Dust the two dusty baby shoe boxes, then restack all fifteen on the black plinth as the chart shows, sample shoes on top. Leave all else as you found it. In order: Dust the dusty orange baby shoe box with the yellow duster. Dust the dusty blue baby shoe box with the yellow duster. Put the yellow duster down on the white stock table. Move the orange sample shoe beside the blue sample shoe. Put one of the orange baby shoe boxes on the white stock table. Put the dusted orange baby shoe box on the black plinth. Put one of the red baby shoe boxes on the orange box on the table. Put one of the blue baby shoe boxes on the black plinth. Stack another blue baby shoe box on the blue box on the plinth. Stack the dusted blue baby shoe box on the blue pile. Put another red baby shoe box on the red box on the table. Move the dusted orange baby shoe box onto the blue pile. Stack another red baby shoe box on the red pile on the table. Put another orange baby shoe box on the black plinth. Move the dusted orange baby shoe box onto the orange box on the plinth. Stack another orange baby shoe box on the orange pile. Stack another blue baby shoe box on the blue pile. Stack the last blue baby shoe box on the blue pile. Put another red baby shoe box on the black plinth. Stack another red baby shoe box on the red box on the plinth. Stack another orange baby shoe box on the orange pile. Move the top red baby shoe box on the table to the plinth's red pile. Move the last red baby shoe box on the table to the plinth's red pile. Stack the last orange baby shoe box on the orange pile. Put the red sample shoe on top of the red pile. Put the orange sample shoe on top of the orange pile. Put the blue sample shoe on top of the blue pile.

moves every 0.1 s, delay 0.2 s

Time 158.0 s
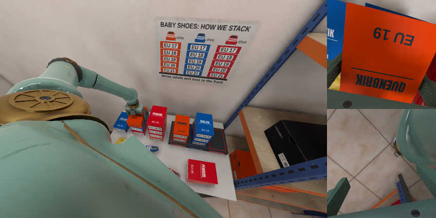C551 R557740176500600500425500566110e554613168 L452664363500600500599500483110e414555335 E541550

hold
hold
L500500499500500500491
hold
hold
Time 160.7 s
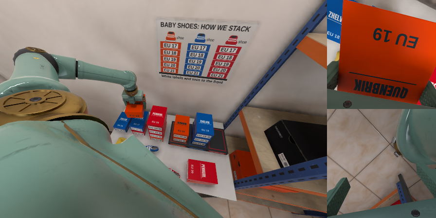C551 R557740176500600500425500566110e554613168 L458630361500600501600500507098e403543328 E541550

L530498493499467500500
L530500494500467500500
L529499494500467500500
L530499493500466500500e520503513
L529499493500467499500e522501513
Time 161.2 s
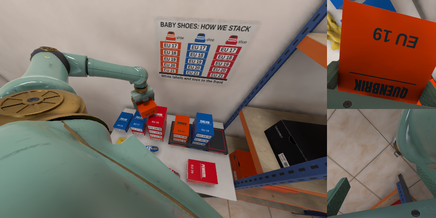C551 R557740176500600500425500566110e554613168 L473628358499600500578500562098e411546334 E541550

L529499494500467500500
L529499494499466500500
L529499494500467500500
L529499493500467500500
L529499493500467500500
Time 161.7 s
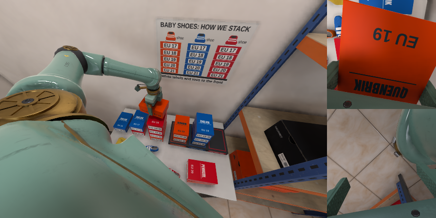C551 R557740176500600500425500566110e554613168 L489628355500600500528500596098e423547341 E541550

L529499494500467499500
L529499494500466499500
L528499494500466500500
L529499493500467500500
L530499493500467500500
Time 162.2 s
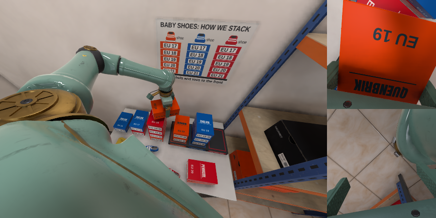C551 R557740176500600500425500566110e554613168 L506628351500600500460500592098e437549345 E541550

L529499494499467500500e530496505
L528499494500467499500e528497503
L529500494500466499500e528499502
L528508493500467500500
L527519494500469500500
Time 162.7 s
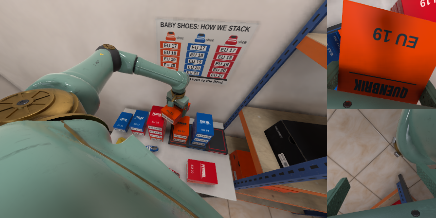C551 R557740176500600500425500566110e554613168 L520629349500600500418500557098e452549347 E541550

L521536495500476499500
L513549497500484499500
L506549498500492499500
L503540499501496499500
L501528500
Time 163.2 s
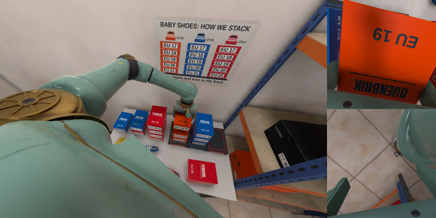C551 R557739176500600500425500566110e553613167 L530648346500600499402500521098e466559344 E541550

L500518500
L499510500
L499506500500500500512
hold
hold
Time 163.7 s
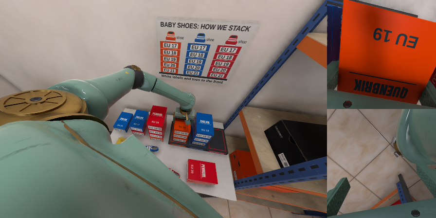C551 R557740176500600500425500566110e554613167 L530657346500600500402500520099e468565342 E541550

hold
L499500500
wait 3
L500491500
L500480500
L499465500
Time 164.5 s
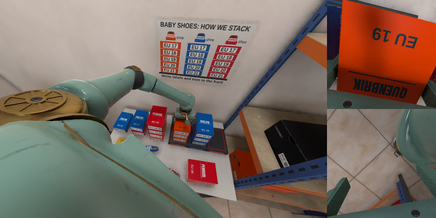C551 R557740176500600500425500566110e553613168 L530657346500600500402500520110e468565342 E541550

L496455500
L486451503
L473456505501500501500e469469508
L459470508502500500500
L449485510503499500500
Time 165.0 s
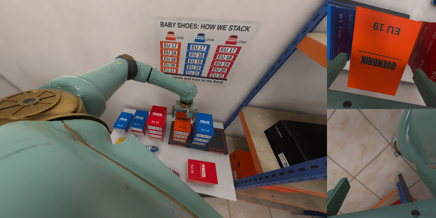C551 R557740176500600500425500566110e553613168 L526637347501600501402501520110e457551347 E541550

L444495511503499500500
L443498511503500500500
L443500511503500500500
L443500510503499500500
L444500510503499500500
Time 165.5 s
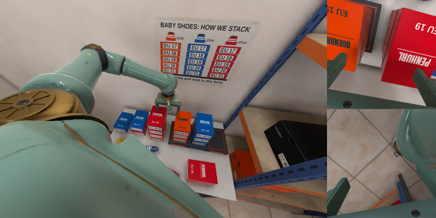C551 R557740176500600500425500566110e554613169 L499631353502600507402501519110e429547343 E541550

L444500511504500500500
L444500512504500500500
L444500511503499500500
L444503511503499500500
L445508511504500500500
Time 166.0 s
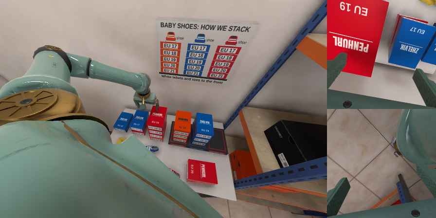C551 R557740176500600500425500566110e554613169 L469631359503599513402500519110e404543330 E541550

L449518511504500500500
L453528509503499499500
L456534508503499499500
L457536508503500500500
L459538508503500500500
